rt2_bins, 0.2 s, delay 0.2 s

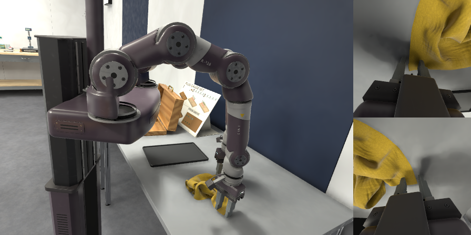R 415 -89 13, -2 3 -100, 67 -74 -3, 33. L 445 122 13, -4 -1 -100, -99 -15 4, 34. Base. Camera 225 -722 562, -1 94 -34, 99 4 9

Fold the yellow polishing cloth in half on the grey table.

0 125 130 129 127 129 128 224 129 129 129 128 128 128 224 128 128 128
